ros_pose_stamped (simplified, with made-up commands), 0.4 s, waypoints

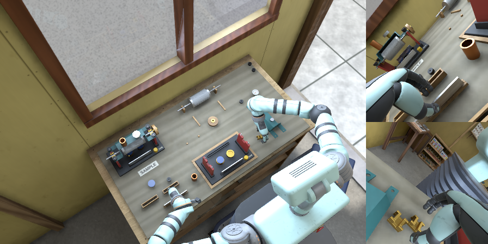R 403 -243 48, 0 0 -100, -97 24 0, 49, tips 12 8 105, 20 70 105, 5 70 106. L 382 301 62, 0 0 -100, -100 0 0, 24, tips 12 -21 104, 20 -58 105, 6 -58 106. Base. Camera 45 435 1609, 37 -22 -90, -55 -83 -3
right_pose: {position: {x: 0.4027, y: -0.2429, z: 0.0480}, orientation: {x: -0.616, y: 0.788, z: 0.002, w: 0.001}}
right_gripper: {position: 0.0493}
right_thumb: {thumb_x: 0.0125, thumb_y: 0.0085, thumb_z: 0.1046}
right_index: {index_x: 0.0199, index_y: 0.0705, index_z: 0.1055}
right_middle: {middle_x: 0.0050, middle_y: 0.0702, middle_z: 0.1055}
left_pose: {position: {x: 0.3818, y: 0.3011, z: 0.0619}, orientation: {x: 0.706, y: -0.709, z: 0.001, w: 0.002}}
left_gripper: {position: 0.0239}
left_thumb: {thumb_x: 0.0122, thumb_y: -0.0213, thumb_z: 0.1045}
left_index: {index_x: 0.0200, index_y: -0.0578, index_z: 0.1054}
left_middle: {middle_x: 0.0055, middle_y: -0.0579, middle_z: 0.1055}
base: {forward: 0.0000, left: 0.0000, turn_left: 0.000}

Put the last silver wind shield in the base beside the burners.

right_pose: {position: {x: 0.4029, y: -0.2448, z: 0.0466}, orientation: {x: -0.615, y: 0.789, z: 0.001, w: 0.002}}
right_gripper: {position: 0.0494}
right_thumb: {thumb_x: 0.0124, thumb_y: 0.0084, thumb_z: 0.1052}
right_index: {index_x: 0.0202, index_y: 0.0704, index_z: 0.1059}
right_middle: {middle_x: 0.0049, middle_y: 0.0703, middle_z: 0.1055}
left_pose: {position: {x: 0.3827, y: 0.3004, z: 0.0617}, orientation: {x: 0.705, y: -0.709, z: 0.001, w: 0.001}}
left_gripper: {position: 0.0245}
left_thumb: {thumb_x: 0.0123, thumb_y: -0.0211, thumb_z: 0.1045}
left_index: {index_x: 0.0200, index_y: -0.0579, index_z: 0.1054}
base: {forward: -0.0001, left: -0.0002, turn_left: 0.000}
